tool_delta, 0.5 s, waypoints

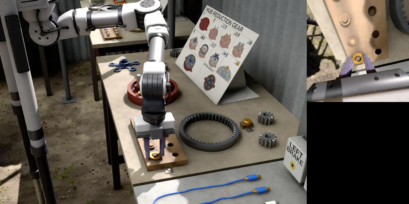R -4 683 884, 1 100 -1, 98 -1 19, 32. Base. Camera 726, -1 50 87, 100 1 0

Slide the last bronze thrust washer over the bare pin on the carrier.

R520502437500501500490 B500500500
